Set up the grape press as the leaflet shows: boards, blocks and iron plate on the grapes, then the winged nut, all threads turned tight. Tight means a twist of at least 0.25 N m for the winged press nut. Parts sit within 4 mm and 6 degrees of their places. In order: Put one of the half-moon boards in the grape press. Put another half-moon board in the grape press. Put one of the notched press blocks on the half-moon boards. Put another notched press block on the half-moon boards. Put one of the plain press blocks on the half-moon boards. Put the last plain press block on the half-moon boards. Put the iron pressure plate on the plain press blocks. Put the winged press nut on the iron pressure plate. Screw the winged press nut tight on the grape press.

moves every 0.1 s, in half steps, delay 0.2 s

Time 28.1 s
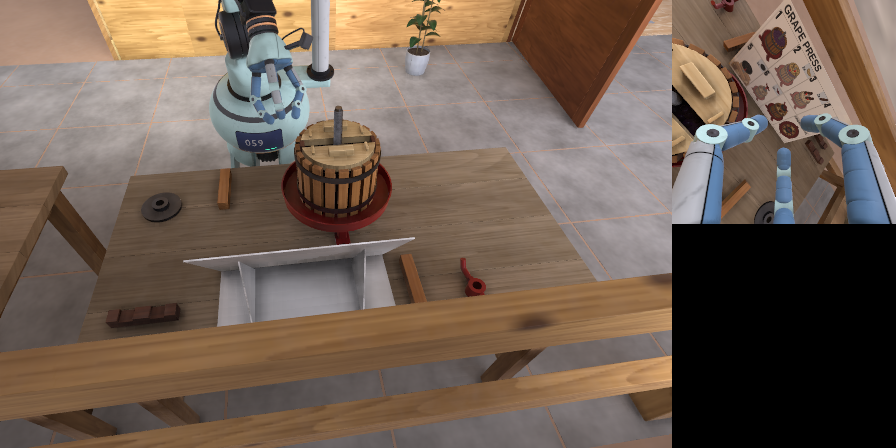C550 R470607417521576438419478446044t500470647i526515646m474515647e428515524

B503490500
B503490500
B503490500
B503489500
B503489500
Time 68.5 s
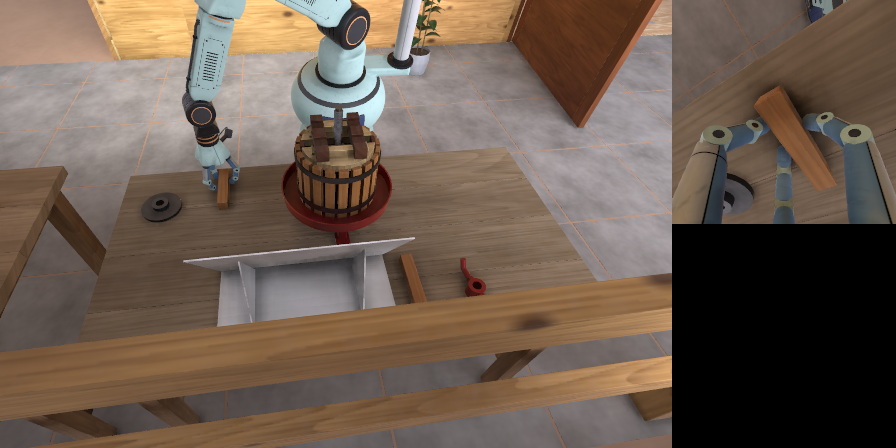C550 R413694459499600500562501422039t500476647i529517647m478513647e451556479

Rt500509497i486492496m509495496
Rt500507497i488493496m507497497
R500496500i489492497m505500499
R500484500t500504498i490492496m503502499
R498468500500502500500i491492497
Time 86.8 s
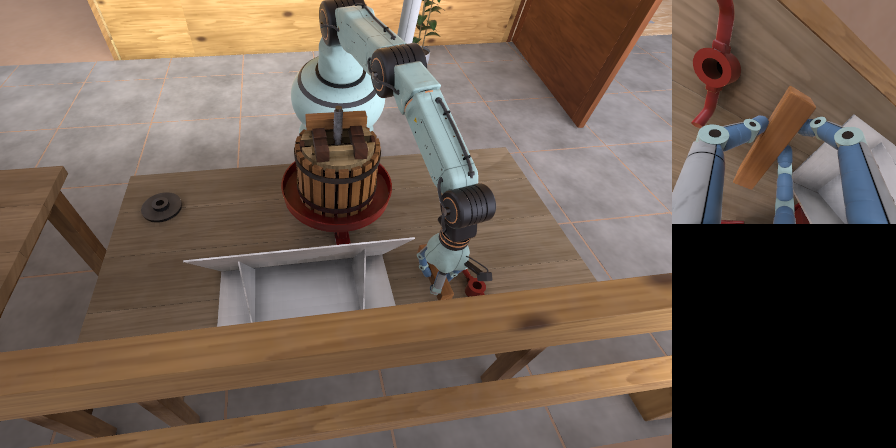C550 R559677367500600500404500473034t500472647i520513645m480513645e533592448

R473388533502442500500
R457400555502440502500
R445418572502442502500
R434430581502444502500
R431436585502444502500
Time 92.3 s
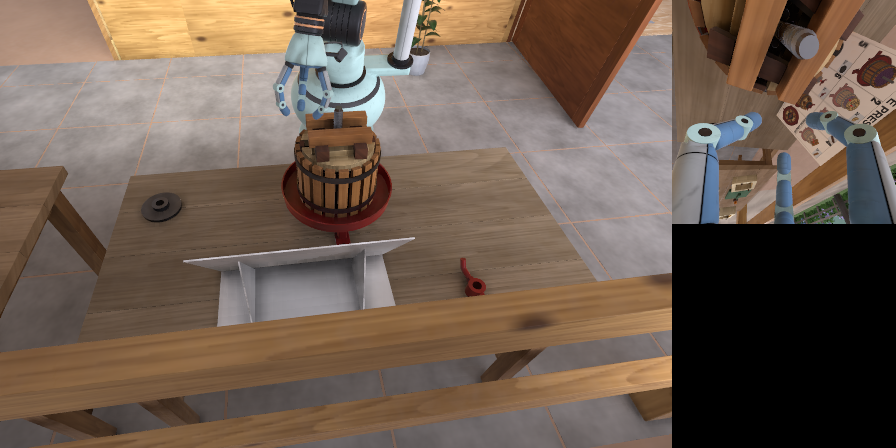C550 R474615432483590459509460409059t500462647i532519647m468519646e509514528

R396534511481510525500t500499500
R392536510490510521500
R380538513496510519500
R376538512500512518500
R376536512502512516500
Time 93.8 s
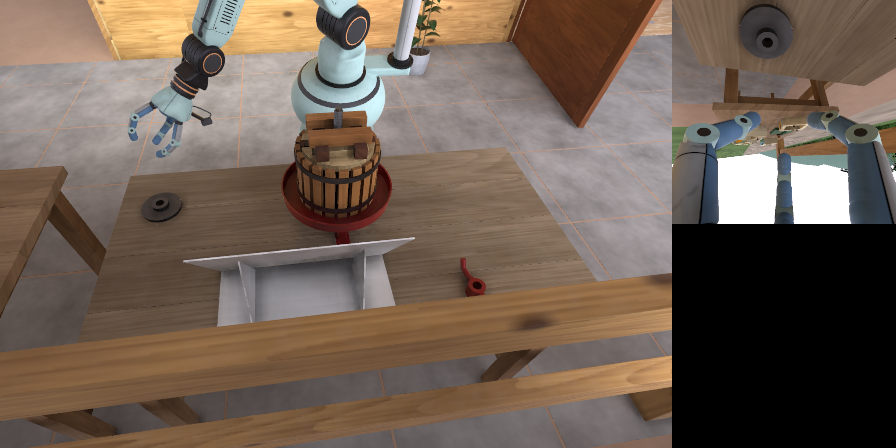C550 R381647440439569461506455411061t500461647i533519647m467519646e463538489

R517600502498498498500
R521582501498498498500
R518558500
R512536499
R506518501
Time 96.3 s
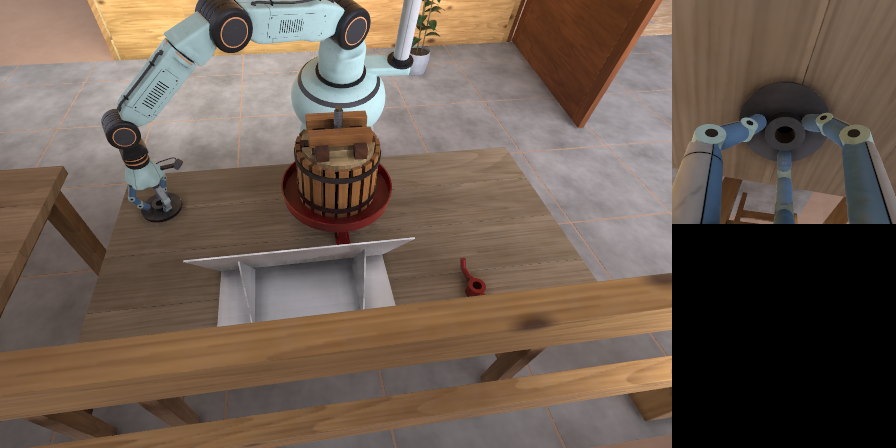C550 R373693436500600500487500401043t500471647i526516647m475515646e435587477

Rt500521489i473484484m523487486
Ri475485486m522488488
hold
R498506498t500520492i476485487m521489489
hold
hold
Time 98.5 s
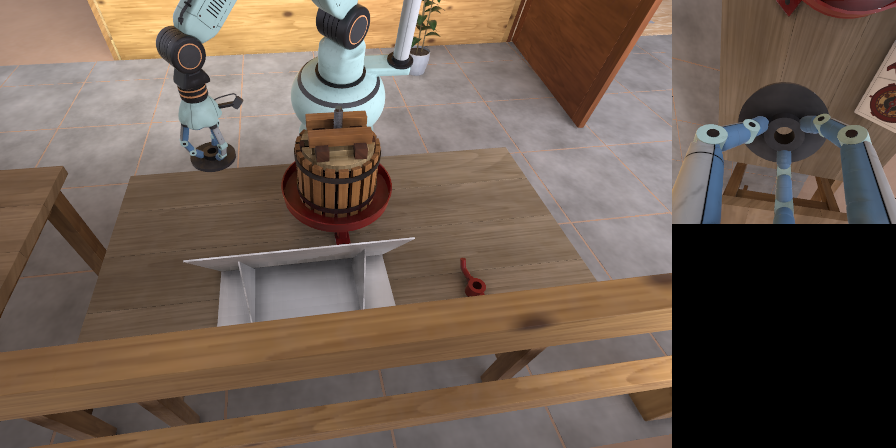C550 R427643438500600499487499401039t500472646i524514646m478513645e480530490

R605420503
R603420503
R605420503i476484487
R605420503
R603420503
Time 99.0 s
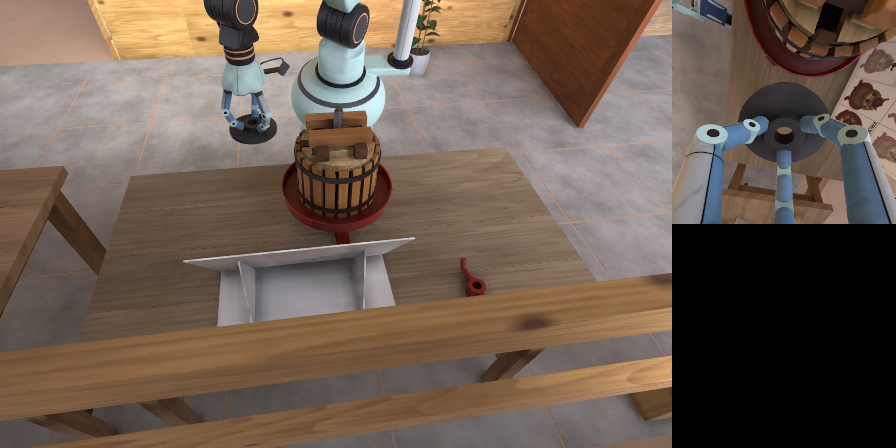C550 R456622439499600499487499401039t500472646i525514646m478513645e499519506

R605418503
R605418503
R605426503
R603458501
R591498502
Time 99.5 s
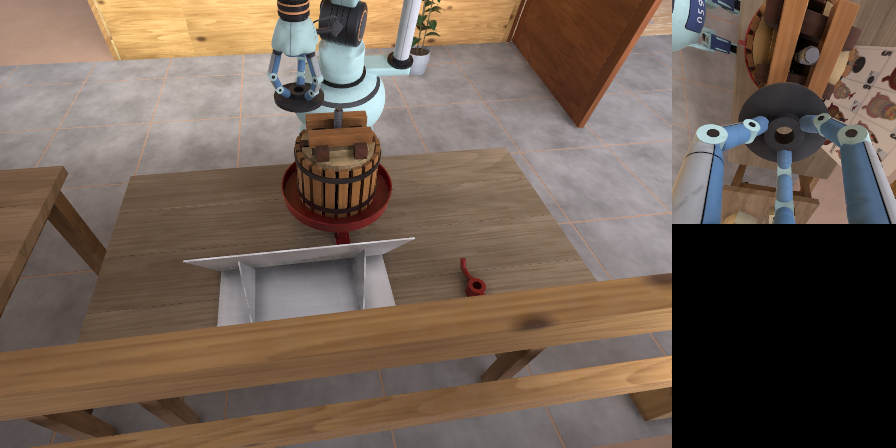C550 R484602440499600499487499401039t500472646i525514646m478513645e507515522

R557532499
R526550498
R506544499
R500526500
R500510502
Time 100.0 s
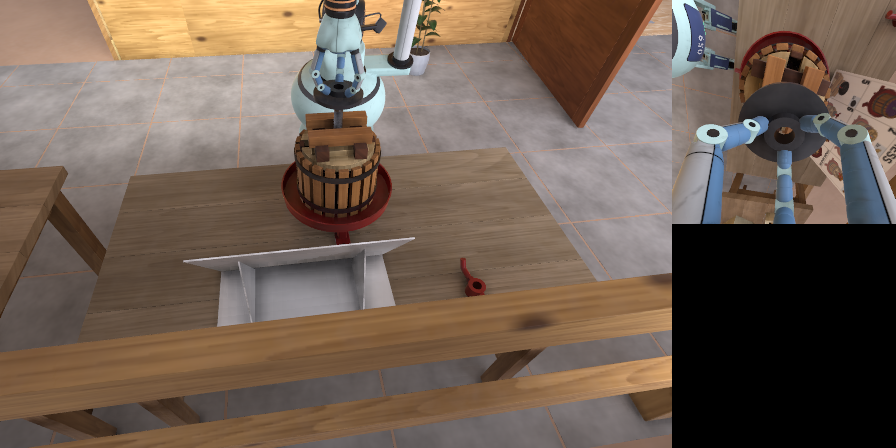C550 R500607440499600500487499401039t500472646i525514646m478513645e507515521

hold
hold
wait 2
R500494498
R500494498498498498500
R500502500
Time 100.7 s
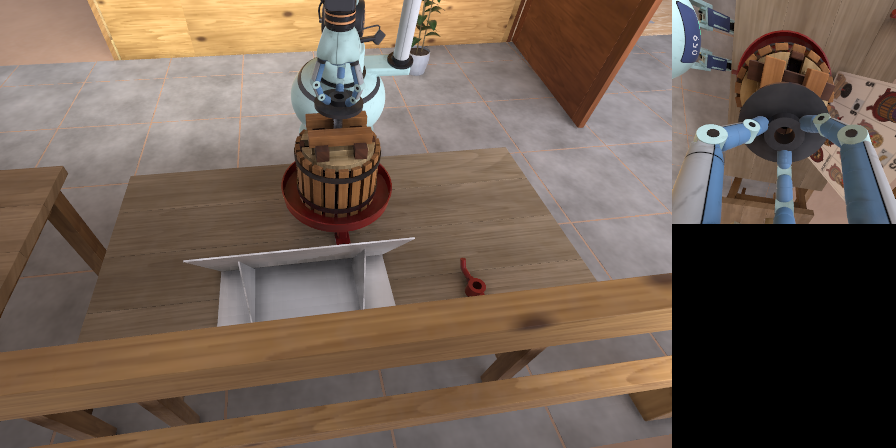C550 R500610440500600499487499401039t500472646i525514646m478513645e507515521

R498512502500500500500
R498520500
R500520500
R500518500
R500518500
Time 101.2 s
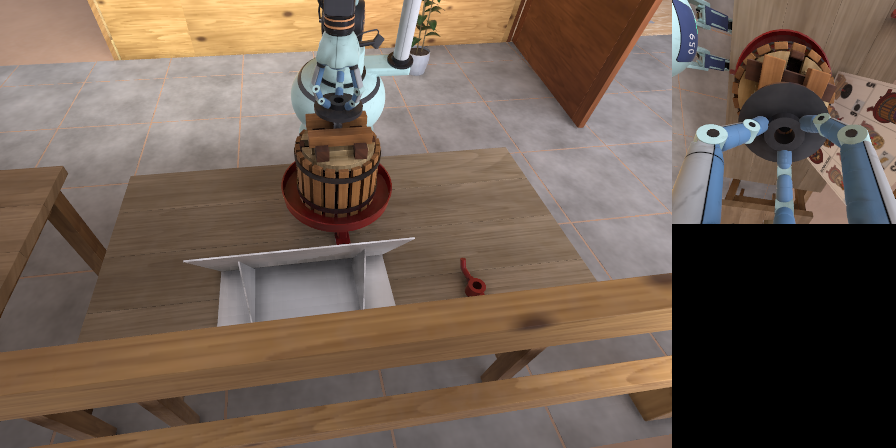C550 R500613440500600499488499401039t500472646i525514646m478513645e506515519

R500520500
R500520502
R500518502
R500516500
R500508500
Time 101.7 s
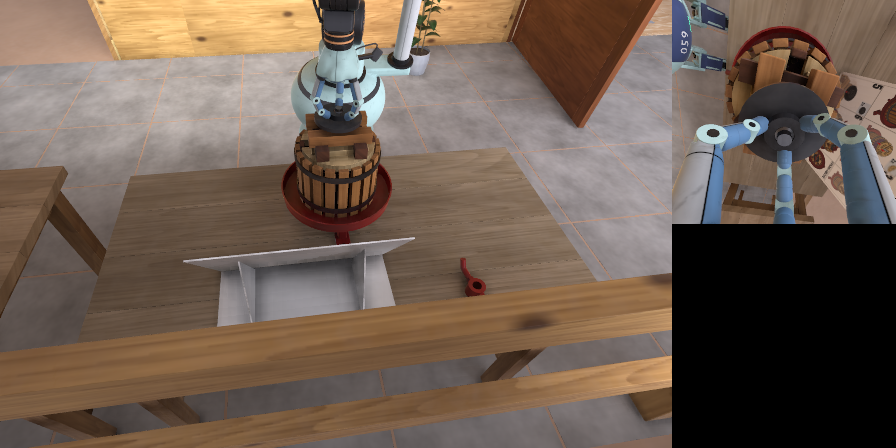C550 R500620440500600499488499401039t500472646i525514646m478513645e506516516

Ri475485486m520487489
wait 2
R500502502t500510496i487492494m510493495
R500500500t500501500i500499500m501500500
Rt500498500i502501500m498501500
Rt500496500i503502500m497502500
Rt500494500i504503500m494503500
Rt500493500i504503500m493503500
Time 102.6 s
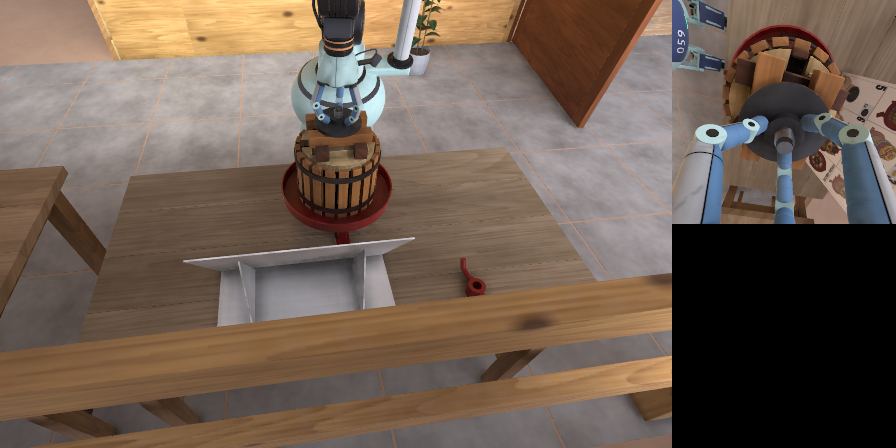C550 R500622440500600499488499401043t500470646i527515646m476514646e506516515

Rt500493501m494503501
R500498502t500495501
R500488502t500496501
R500472500498500500500t500500501
R500452500492500500500t500502500
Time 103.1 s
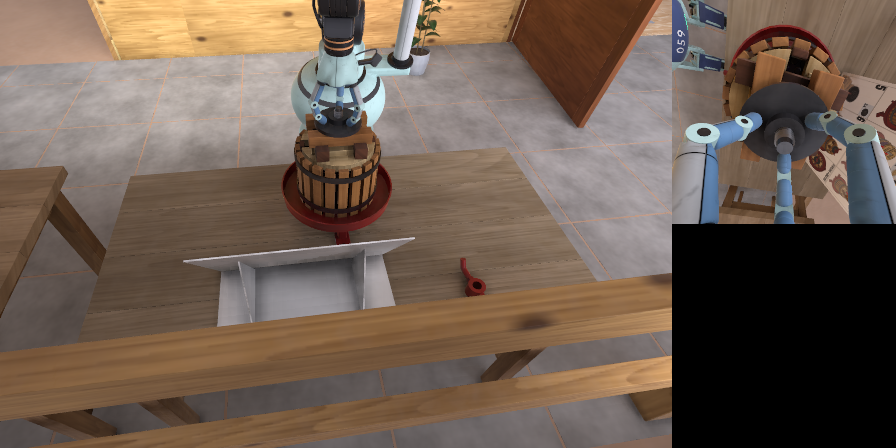C550 R500621440500600499488499401057t500462647i531518646m469518646e506516516

R500440502482500500500
R499442504464500502500t500502499
R499448506446500504500
R500456508437500504500t500501500
R500468508441500503500
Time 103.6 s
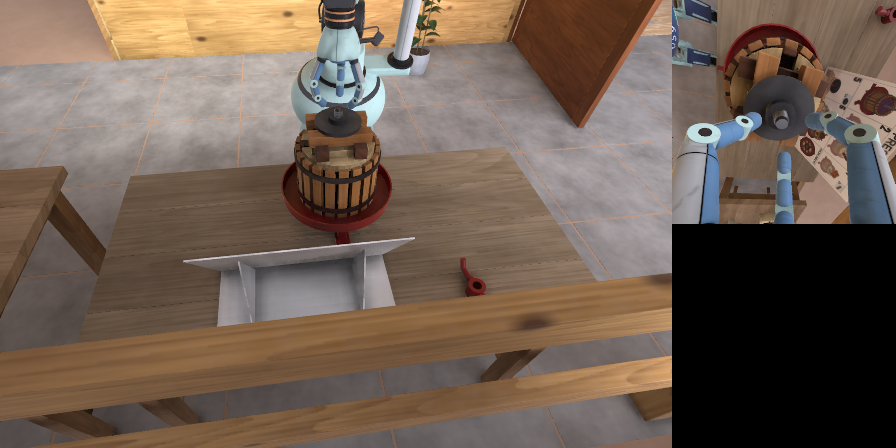C550 R500608440499597478488478403056t500463646i531518646m469518646e508514537

R499476504451500501500
R500482502463500500500
R500488500474500502500
R500492500484500502500
hold
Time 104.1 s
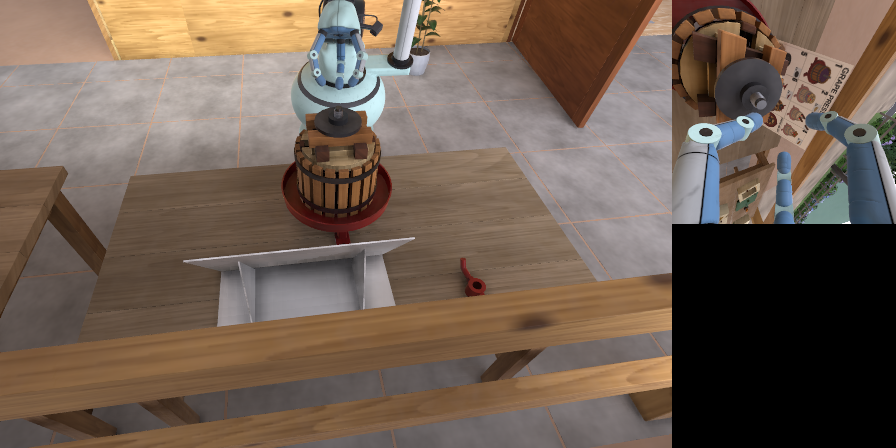C550 R500600440497578437489437423056t500464647i531518646m469518646e510517559

R500498500498500500500
hold
hold
hold
B500503500
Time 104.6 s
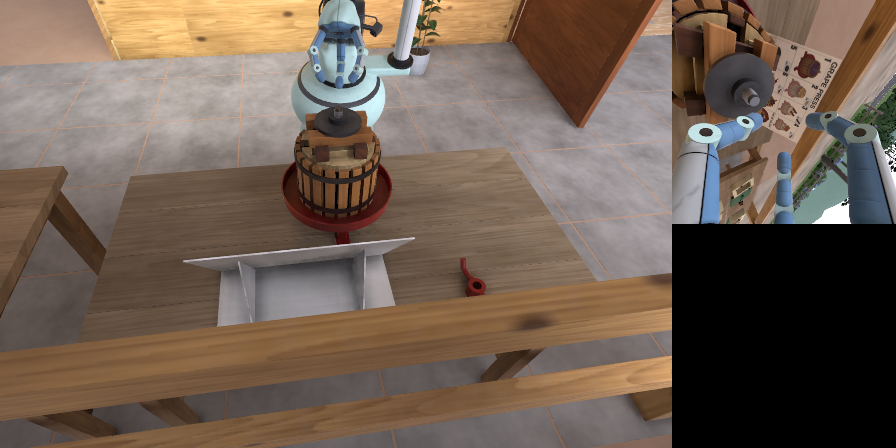C550 R500599440497574433489433427056t500464647i531518646m469518646e510517561

B501509500
B501516500
B501522500
B501526500
B502530500
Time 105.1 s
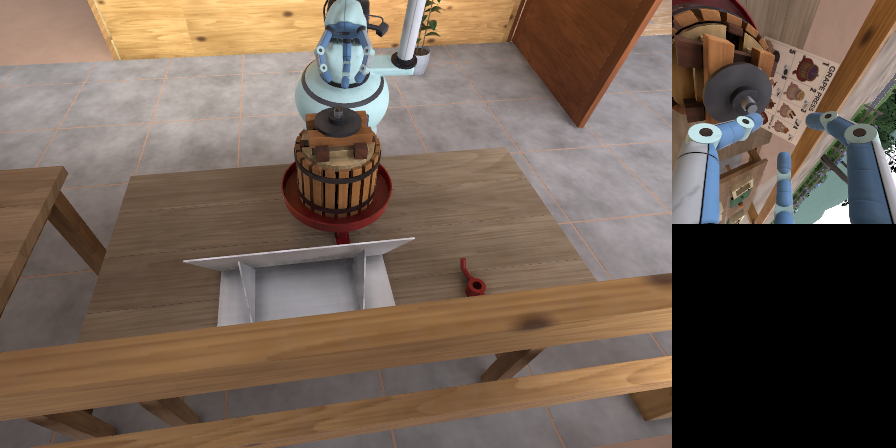C550 R506599440497574433489433426056t500464647i531518646m469518646e516517561

B502532500
B502534500
B502534500
B502533500
B501530500
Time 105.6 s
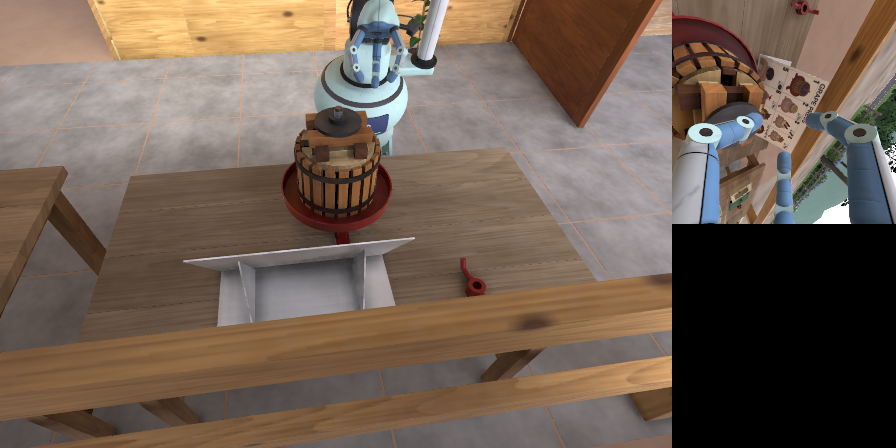C550 R524599441497574433489433426056t500464647i531518646m469518646e534517562

B501526500
B501522500
B501516500
B501510500
hold
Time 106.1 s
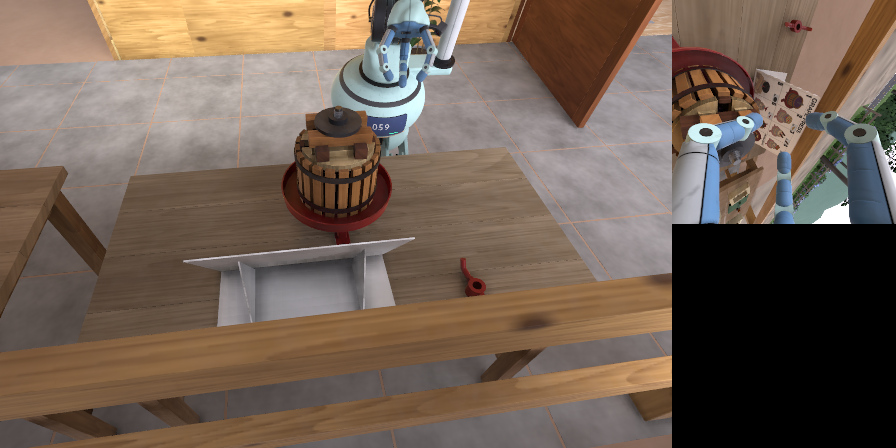C550 R538599442497574433489433426056t500464647i531518646m469518646e547517562

hold
R500502498t500499500i501500500m499500500 B500500500
R506510490501502496500
R516524478502506489500
R527546457506514480500
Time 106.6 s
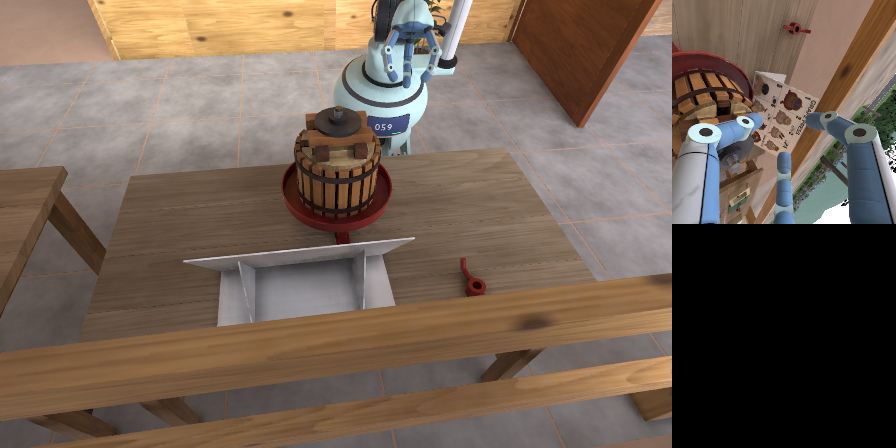C550 R539600441497574433488433426057t500464647i532518646m469518646e548517561

R539564438508520473500
R551578425514524472500
R556584420518526471500
R557586417520528471500
R556586420519530473500
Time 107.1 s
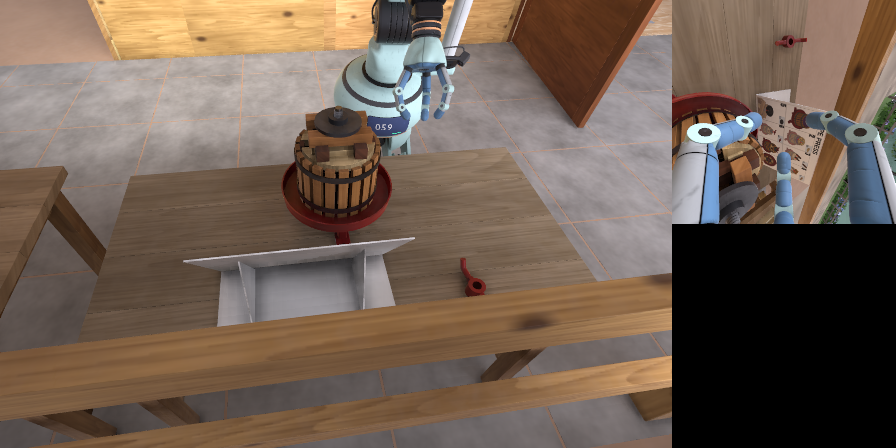C550 R550618424503581442460448425057t500463647i532518646m468518646e545514529

R556586422515530476500
R558586419513530477500
R556586420511532477500
R556586420509532477500
R556586420507532478500
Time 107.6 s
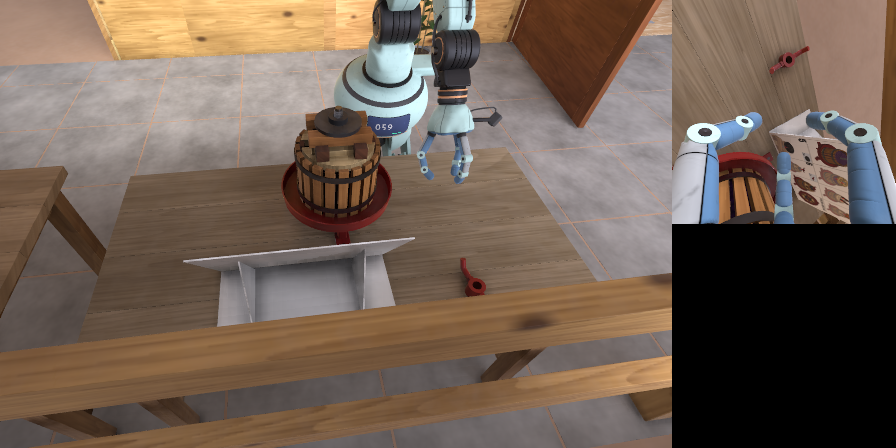C550 R565641402507588454429472435058t500463647i532518646m468518646e550526492

R556588420505534478500
R553582424502532481500
R548576430502528483500
R540562442501524485500
R533550454499520488500
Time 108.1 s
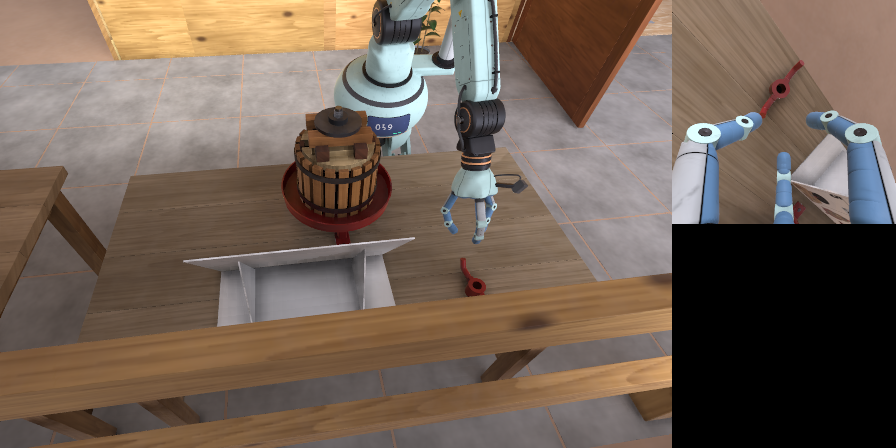C550 R579664381510590457410490458058t500463647i532518646m468518646e558547468

R522532468498514490500
R512520481499508494500
R506508490
R502502498
R500498500498500498500
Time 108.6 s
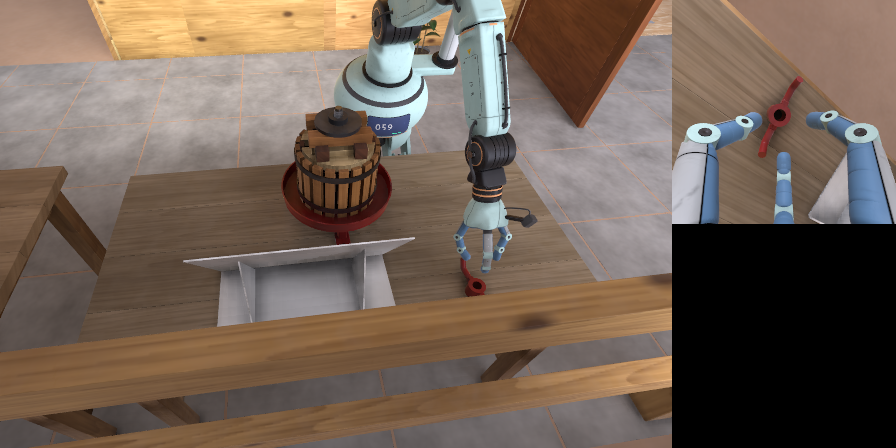C550 R585672373511589456405496469058t500463647i532518646m468518646e561557461

hold
hold
R501508494509500504500
R501516487522500507500
R503530479537500510500
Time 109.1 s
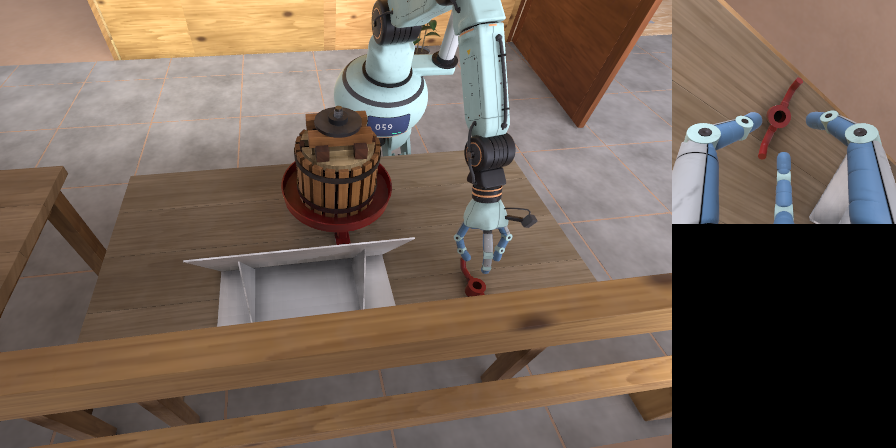C550 R585673373511590457405496469058t500463647i532518646m468518646e561558460

R504540472548500512500
R505544476546500512500
R504544481539498510500
R504546489526498506500
R501548496511500504500
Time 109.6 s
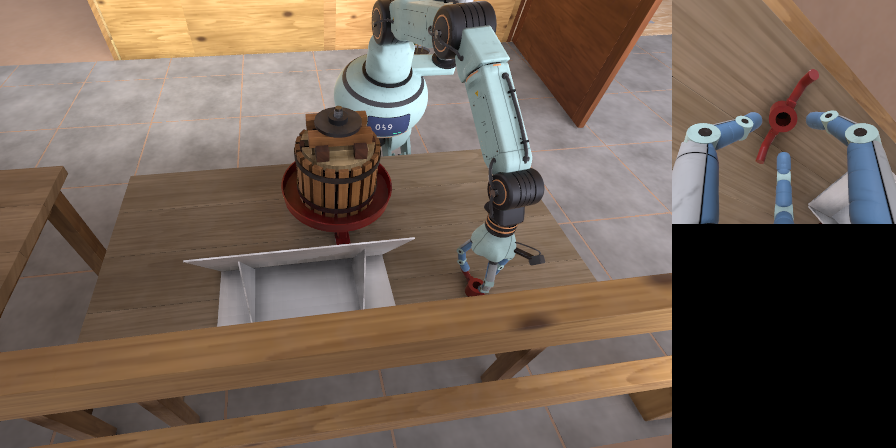C550 R586683368501600495406499467058t500463647i532518646m468518646e565587449

R500542498t500512500i490495500m510495500
R500532500
R500520500t500512500i490495500m510494500
Rt500501500i496498500m504497500
R498504498i501500500m501499500
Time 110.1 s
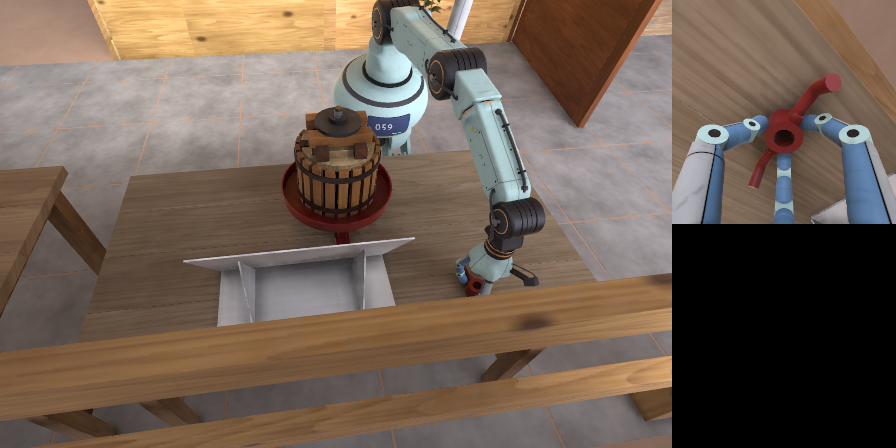C550 R586693368500600500406499467039t500473647i525515647m477514646e566600447

Rt500508497i493495497m507496497
R500504500502500500500t500515494i485491493m514492493
Rt500520492i479487490m519489490
Rt500516494i483489493m515490493
Rt500513496i487491495m512492495
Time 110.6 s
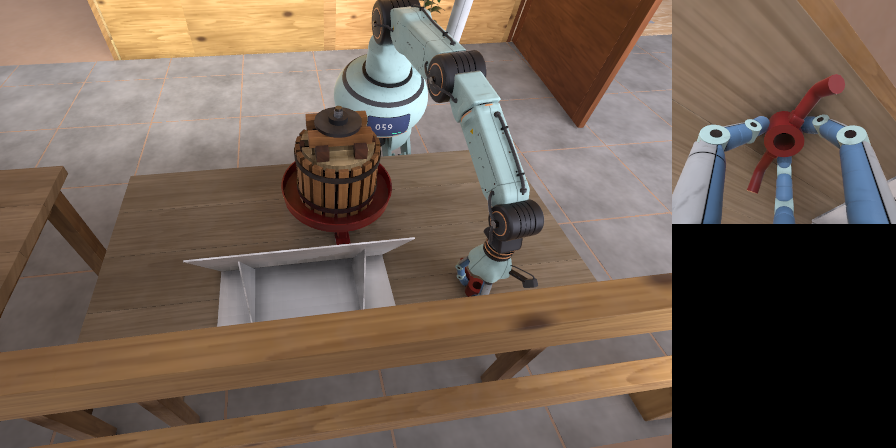C550 R586694368500600500406500467036t500474646i523514646m479513646e566602447

hold
R500492498t500513495i487490494
R500478498
R500448500500496500500t500514495m513491494
R500414502500486500500t500516494i484488492m515490493
R500386500500474500500t500517493i482486491m517489491
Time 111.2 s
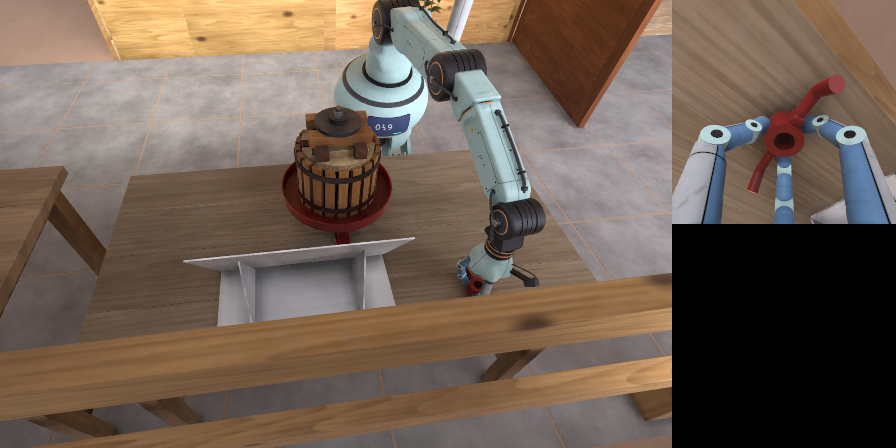C550 R585689368500600500406500466036t500474647i523515646m479513646e565598447

R498374500500462500500t500518493i481486490m518489491
R488374511500452500500
R471380525500448500500
R450394542500448500500
R429412559502448500500
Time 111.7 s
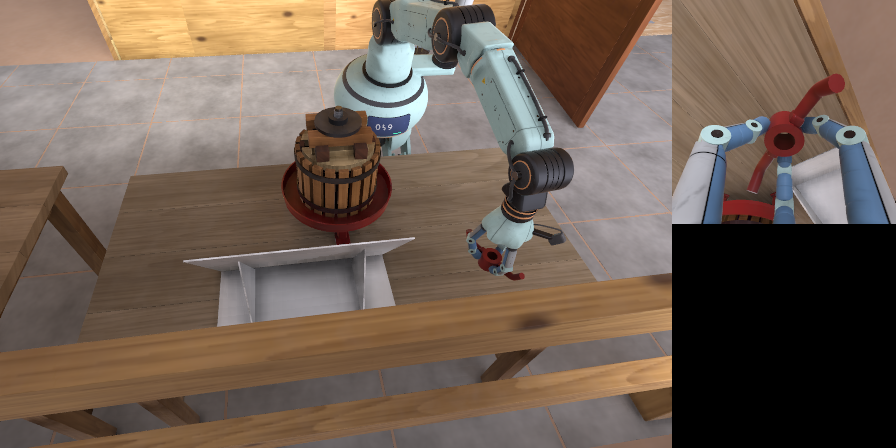C550 R583657370500600499425499434036t500474647i523514646m480513646e563574452

R417430568502450500500
R412438571500452502500
R411440576500454502500t500518492i482485490m517488491
R412442575502454502500
R412442573502454502500
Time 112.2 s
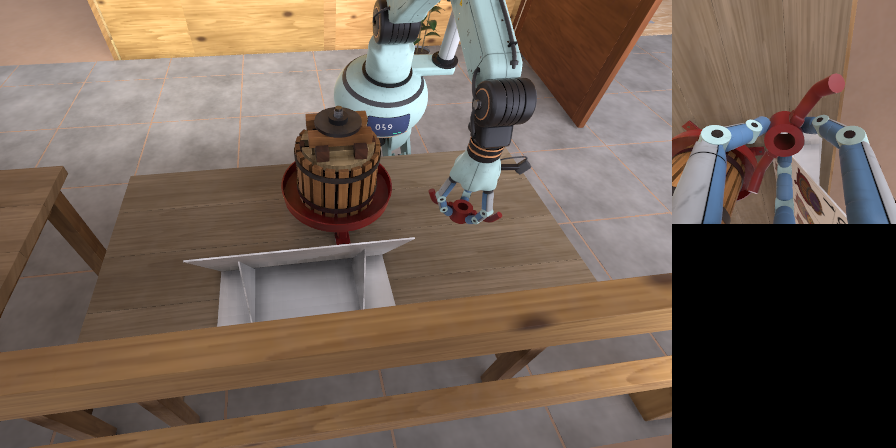C550 R561638389500600498463499407036t500474647i523514646m480513646e551544469

R410442574502454502500
R410442574502452502500
R410442574502452502500
R410442574502454502500
R411440576502454502500
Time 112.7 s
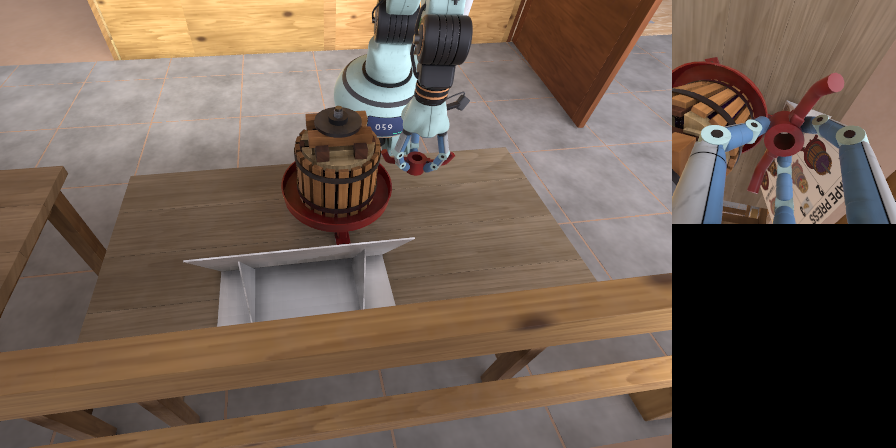C550 R537623409500600499506499400035t500474647i523514646m480512646e543528489

R412442573502454502500
R410442574502452502500
R412444571502454502500
R415446569500456502500
R431464559502464502500
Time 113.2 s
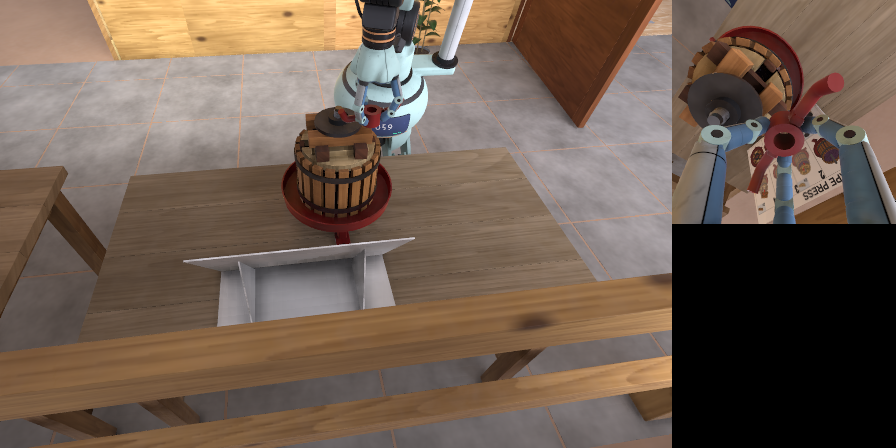C550 R513608429500600499549499413035t500474647i523514646m480512646e540519507

R449488548502474502500i482484490m516488491
R470508529502484502500
R485518516
R497516507
R500506502500500500500
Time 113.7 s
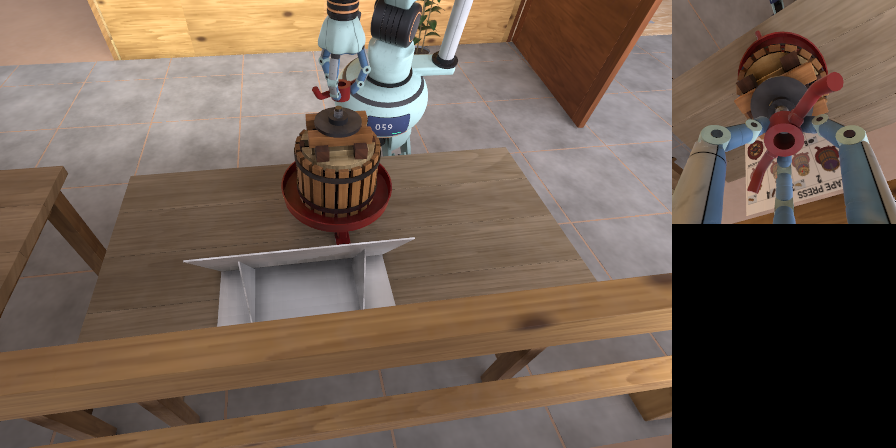C550 R501606440500600499566500425036t500473647i524513646m480512646e540517513

hold
hold
hold
R497504497
R497510495502500500500
R497510495m515488492
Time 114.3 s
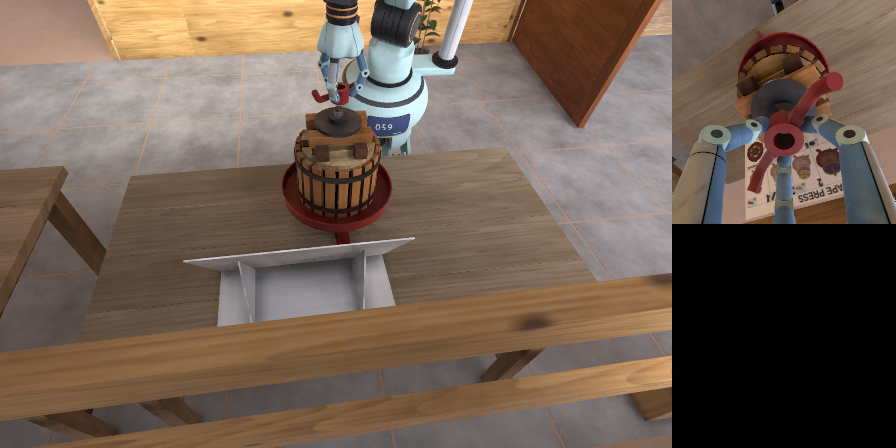C550 R501607440500600499566500425036t500473647i524513646m480512646e540517512

R497506497502500500500
R500504500
R500504500
R500506500
R500508500
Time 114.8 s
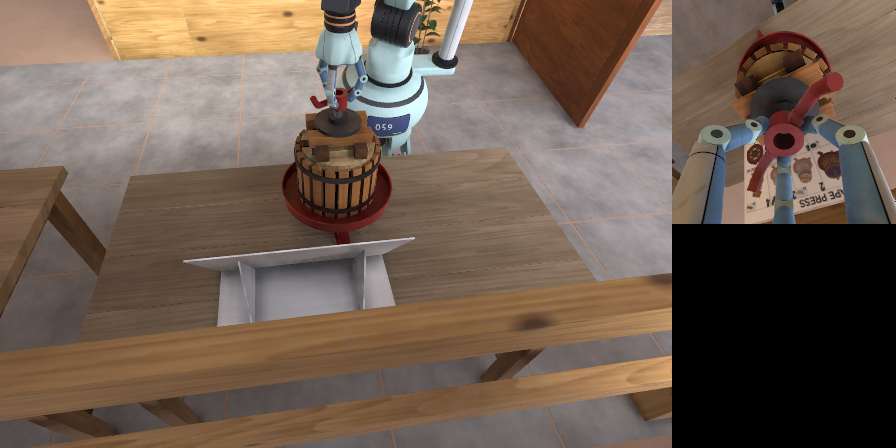C550 R501610439500600501566501425036t500473647i524513646m480512646e539518510

R500508500
R500506500
hold
hold
hold
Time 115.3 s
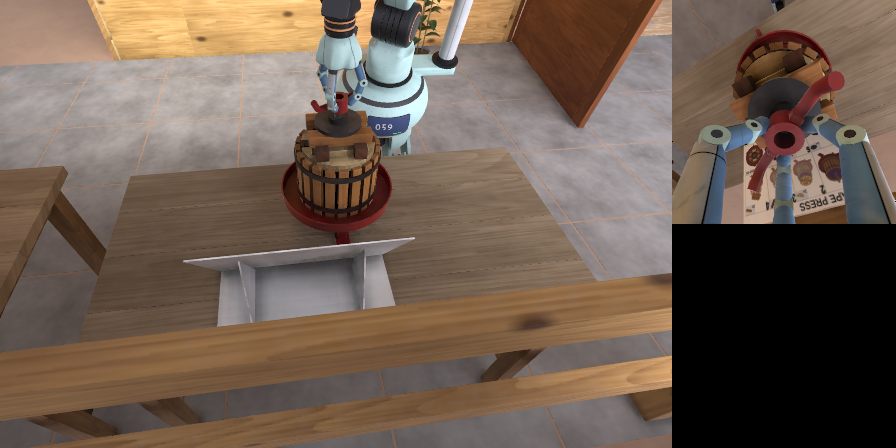C550 R501612439500600501566501425035t500474647i524514646m480511646e539518510

R498500500500512500500
R498500500500534500500
R500502502500560502500t501518492m513489492
R500502500500584502500
R500500500500600500500
R500500500500604500500
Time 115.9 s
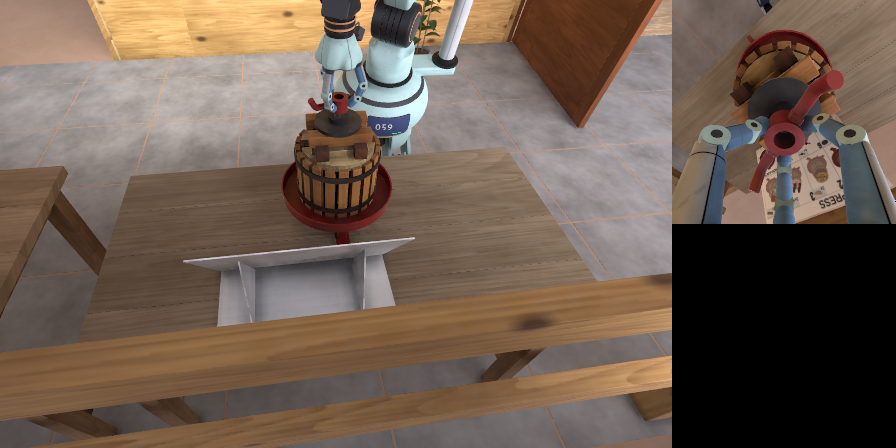C550 R501612439499600501538501407035t500473647i524513646m480511645e539518510

R502500500498606500500
R502500500498606502500t501519492i481485489m513490493
R502500498500606502500
R502502498500606500500
R501500496498606500500
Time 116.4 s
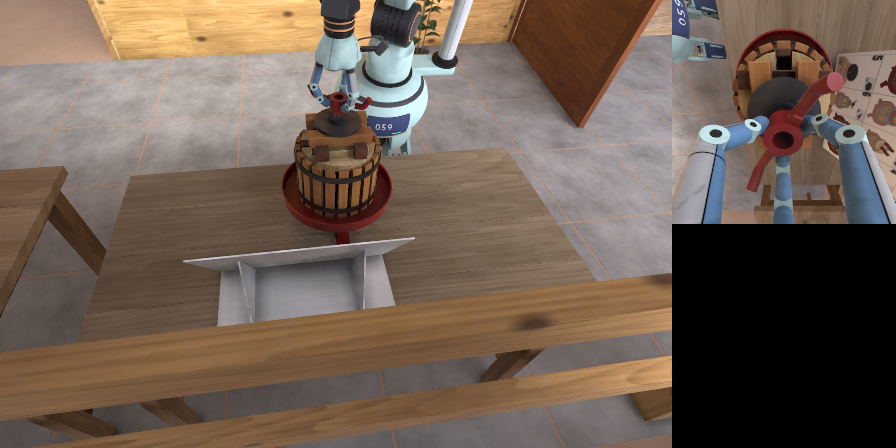C550 R500612440499600501444501417036t500473647i524513646m479510645e539518510

R501500496498604502500
R501500496498606502500t501520492m515492493
R501500494498606502500
R501500494498606502500
R500500492498604502500
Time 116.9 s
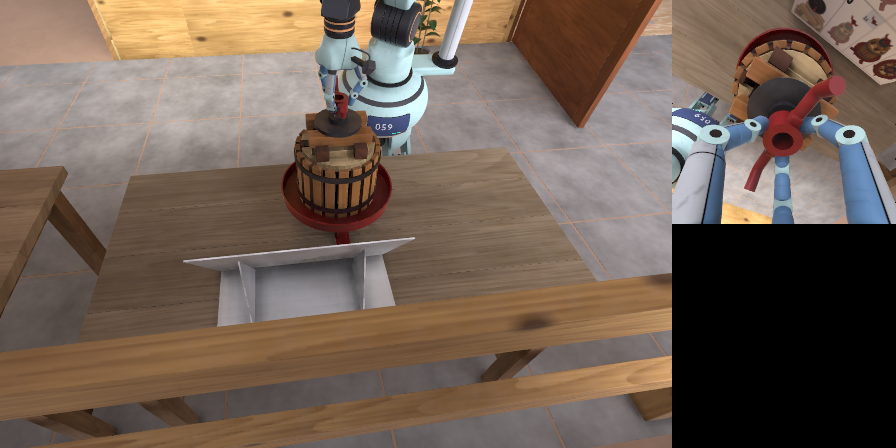C550 R501612440500600501400500503036t500473647i522513646m478510646e539518510

R498500492498592502500t501519492i484483490m516493493
R496500493498570502500
R496500493498546502500
R496500493500520500500
hold
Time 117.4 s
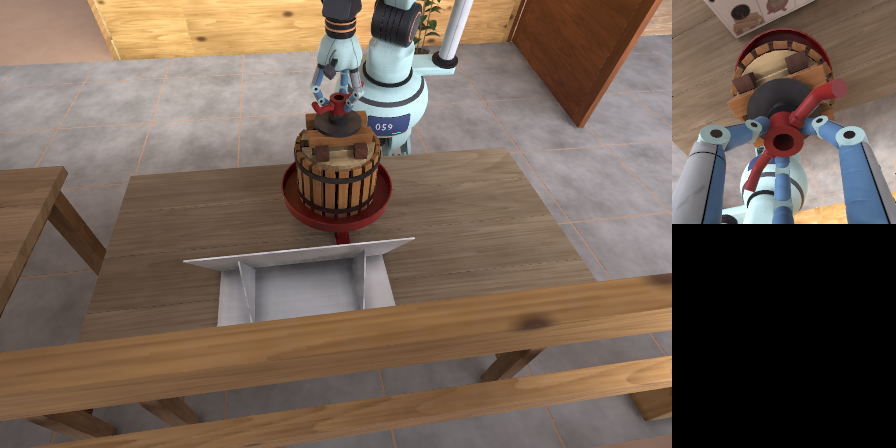C550 R501613440500600501434499575036t500474646i522514646m477511646e539518510

Ri485481490
R494500493498500502500
hold
hold
R494502493t500509497i491491496m509496497
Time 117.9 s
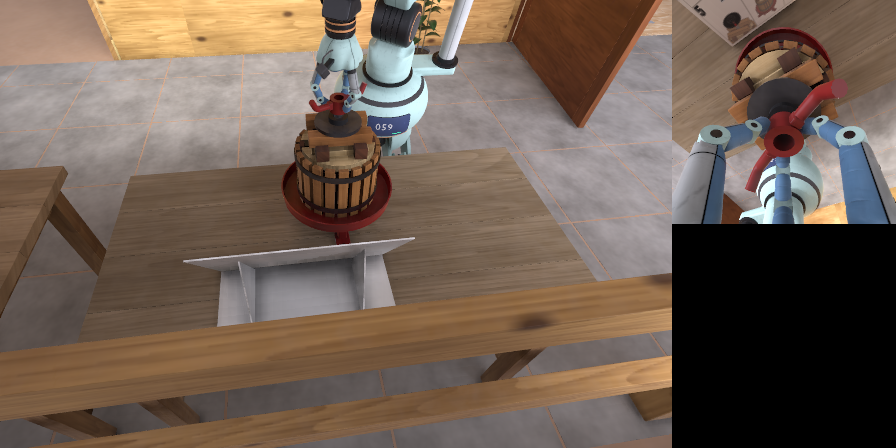C550 R501613440500600501439499579036t500474646i522514646m478511646e539518510

Rt500499500i499500500m501500500
Rt500498500i502501500m498501500
Rt500496500i504501500m497502500
Rt500490500i511504500m492506500
R500502498t500478500i524510500m481513499
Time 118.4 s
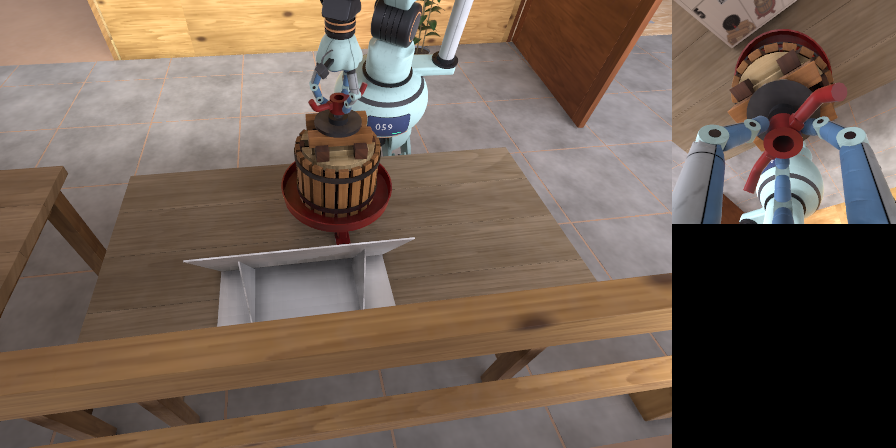C550 R501613440500600501439499579042t500471646i523516646m473513647e539518509

Rt500475501i531515500m471519499
Rt500466500i530516500m469519499
Rt500467500i529517500m474516500
Rt500475499i519511500
hold
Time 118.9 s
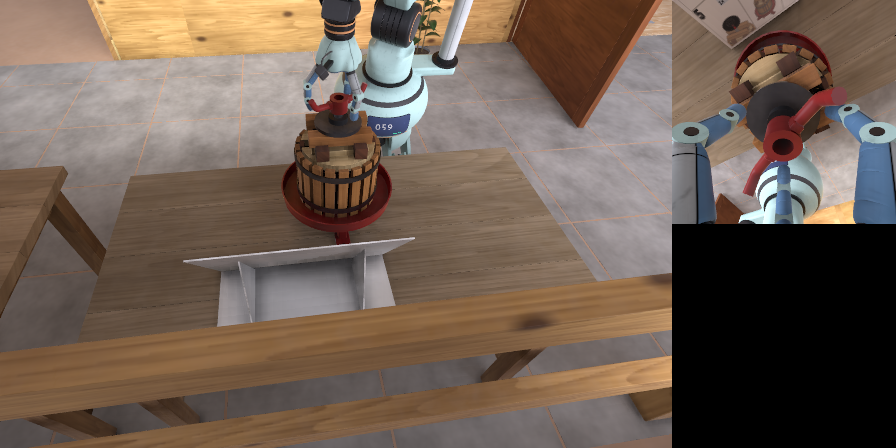C550 R501613439500600501438499579122t500432648i560535647m439535647e538518509

Rm495503500
hold
Rt500499500
hold
R500494502492500502500
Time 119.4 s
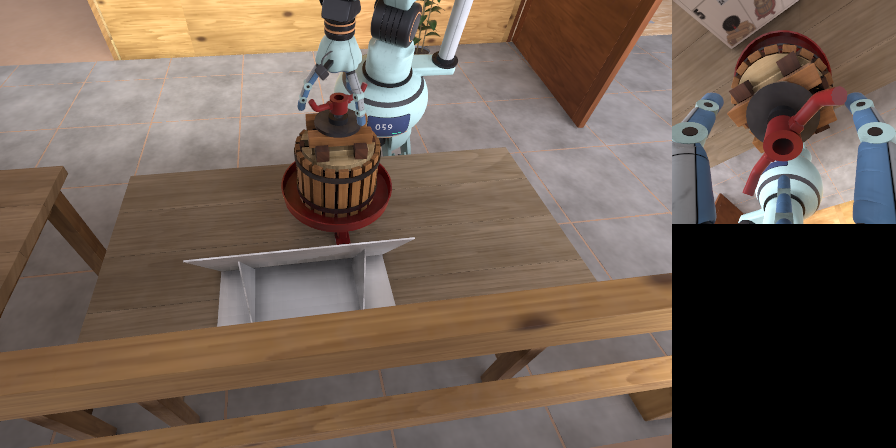C550 R501613439500600501438499579142t500419647i571541647m429541647e539518509

R503484503477500507500
R502474500464500512500
R498468492456500516500
R495470487457500518500
R495476489464500514500
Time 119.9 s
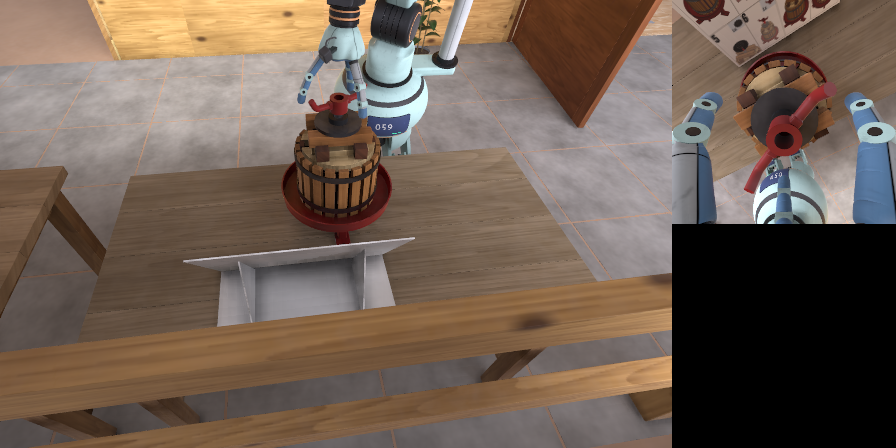C550 R500608438491597477438513577142t500418647i571541647m429541647e545515522

R502482489474500510500
R512490489483500508500
R523494483491500504500
R530498471
R528500453
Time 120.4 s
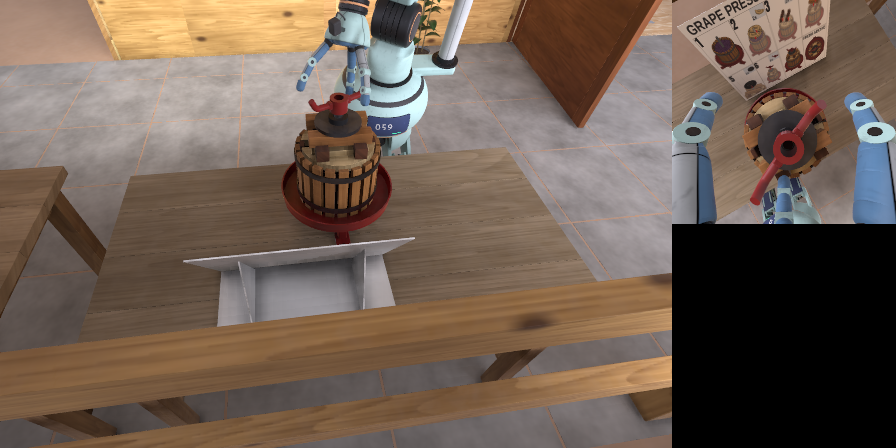C550 R502604434483588457436523573142t500418647i571541647m429541647e550514531

R520502436
R495502425m501498501
R462502423m501497501
R431502442m502497501
R409504480m504497501
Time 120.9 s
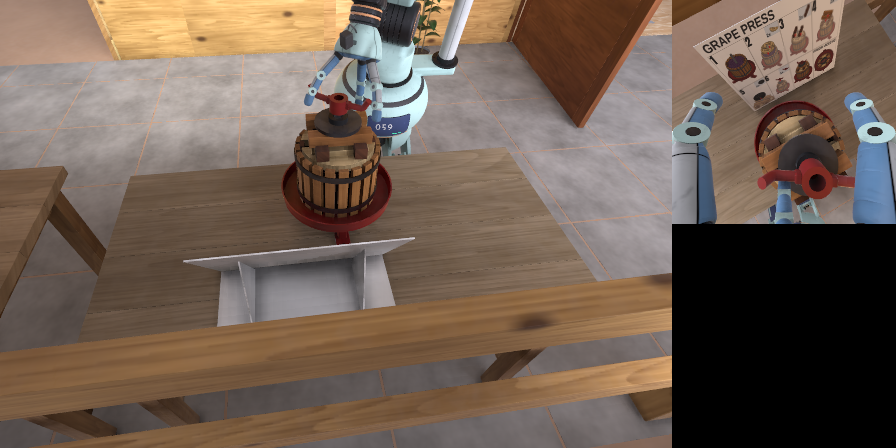C550 R503604417483589457436523573142t500418647i571541647m426542646e543516518

R413502524
R430500563m504500501
R468500585m502502500
R511500592m500504500
R551500572m499504499
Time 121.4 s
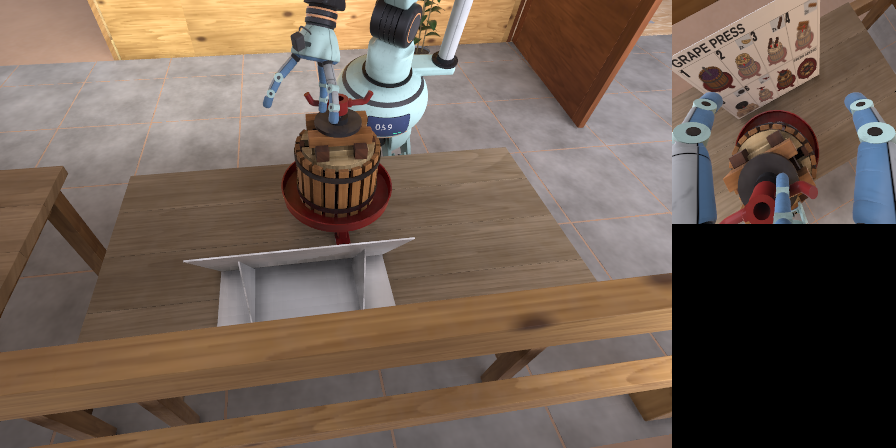C550 R484604425483588456436524573142t500418647i571541647m432537648e542516517

R580502545m497504499
R589502502m496502499
R583502459m495501499
R553502426m496500499
R514502409m497498499
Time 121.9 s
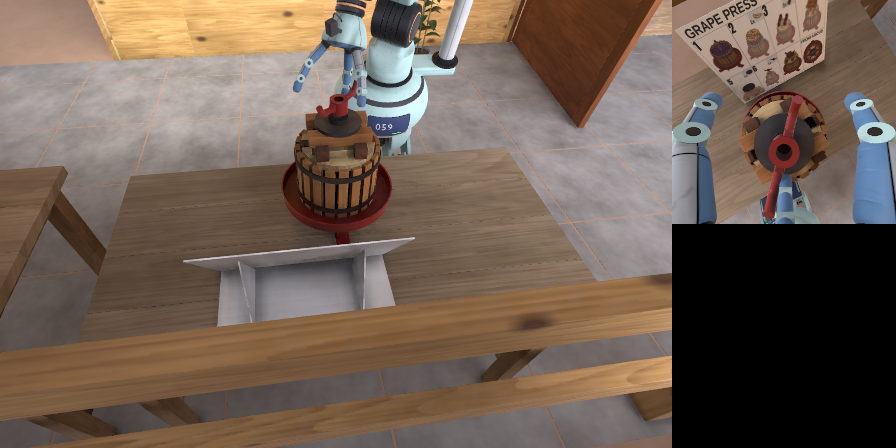C550 R503605431482588456436523573142t500418647i571541647m430543647e548514530

R472504414
R434502437m500497500
R412500475m502497501
R408502519m504498502
R429500557m505499502
